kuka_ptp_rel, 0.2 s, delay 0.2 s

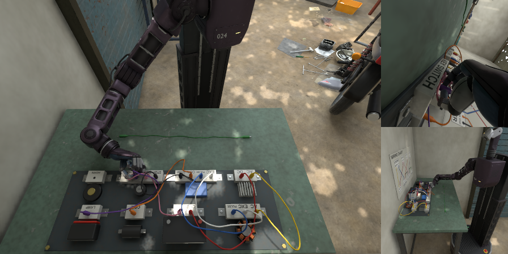R joints -3 45 21 62 118 -73 -170, 441 -443 38, 93 4 -36, -3 100 2, 0, tips 12 29 90, 15 46 93, 6 38 53, -9 37 46, -18 35 42. Torso joints 694. Base. Camera 688 -334 636, -54 17 -83, 31 95 0

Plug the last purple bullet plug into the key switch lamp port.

PTP_REL {A1 -0.18, A2 0.05, A3 0.04, A4 0.15, A5 0.02, A6 -0.05, A7 0.18}
GRIP(1.5)
SET_thumb({thumb_x -1.9, thumb_y -19.5, thumb_z 9.9})
SET_index({index_x -4.5, index_y 23.2, index_z 12.0})
SET_middle({middle_x -1.0, middle_y -1.1, middle_z 4.7})
SET_ring({ring_x 0.0, ring_y -2.0, ring_z 6.0})
SET_little({little_x 0.8, little_y -2.0, little_z 4.4})
